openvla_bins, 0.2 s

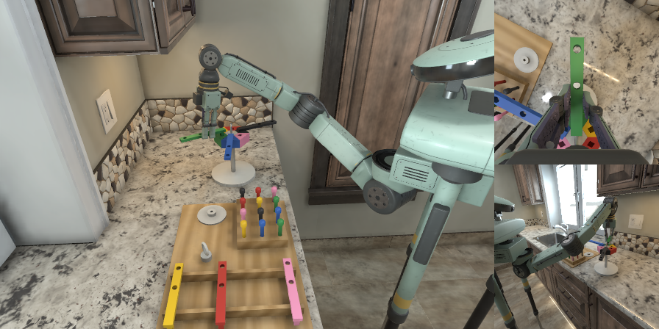R -137 -112 1044, -10 88 46, -48 -45 75, 19. Base. Camera 654, -2 -85 -52

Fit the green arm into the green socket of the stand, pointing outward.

128 135 132 128 128 128 20 128 128 128
